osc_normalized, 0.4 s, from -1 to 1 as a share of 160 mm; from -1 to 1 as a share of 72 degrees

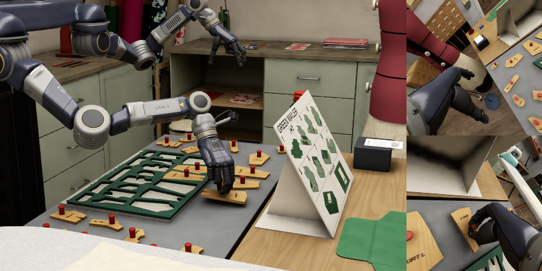R 639 -60 40, 0 0 -100, 75 -66 0, 8, tips 15 36 124, 23 58 126, 6 58 126, -10 41 63, -21 39 57. L 459 502 288, 0 0 -100, -100 0 0, 96, tips 15 12 123, 23 -106 124, 6 -106 125, -10 -40 66, -21 -39 60. Base. Camera 1099 -1389 612, -35 89 -29, 93 36 -1

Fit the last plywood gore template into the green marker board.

[-0.194, -0.073, 0.190, -0.002, -0.001, 0.471, 1.00, 0.000, 0.000, 0.000, 0.000, 0.000, 0.000, 0.000, 0.000, 0.000, 0.000, 0.000, 0.000, 0.000, 0.000, 0.000, -0.001, -0.002, 0.002, 0.000, 0.000, 0.000, -1.00, 0.000, 0.000, 0.000, 0.000, 0.000, 0.000, 0.000, 0.000, 0.000, 0.000, 0.000, 0.000, 0.000, 0.000, 0.000, 0.000, 0.000, 0.000]
